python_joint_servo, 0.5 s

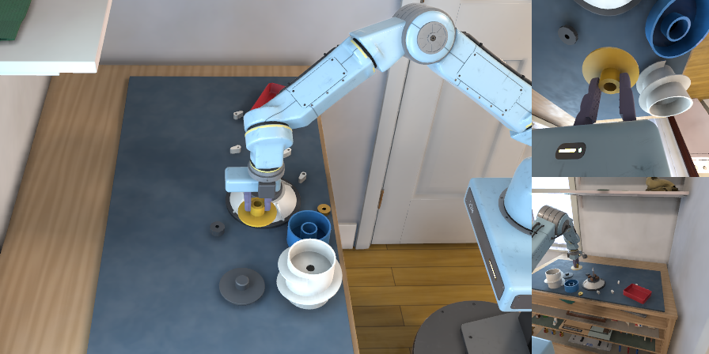R joints 11 49 31 80 -46 69 -85, 661 61 139, 0 0 -100, -100 -2 0, 27. Torso joints 529. Base. Camera 732 1052 1158, -5 -72 -69, -100 4 4
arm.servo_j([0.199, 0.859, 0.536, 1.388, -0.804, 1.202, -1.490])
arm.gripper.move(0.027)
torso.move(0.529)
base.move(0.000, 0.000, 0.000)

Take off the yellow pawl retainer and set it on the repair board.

arm.servo_j([0.160, 0.994, 0.488, 1.418, -0.817, 1.009, -1.364])
arm.gripper.move(0.000)
